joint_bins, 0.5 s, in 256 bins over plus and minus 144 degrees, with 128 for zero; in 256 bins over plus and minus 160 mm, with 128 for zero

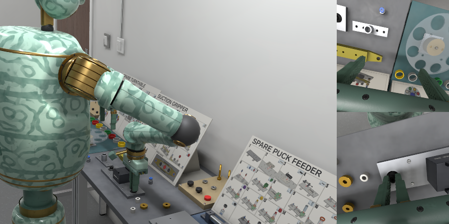R joints 64 36 -105 114 77 -86 123, 309 -132 31, 0 0 -100, 18 98 0, 12. L joints 96 46 -118 105 105 -75 71, 436 241 146, 0 0 -100, 18 98 0, 110. Torso joints 407. Base. Camera -520 -1181 741, 65 70 -30, 75 -66 7

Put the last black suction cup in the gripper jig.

128 128 128 128 128 128 128 60 128 128 128 128 128 128 128 255 128 128 128 128
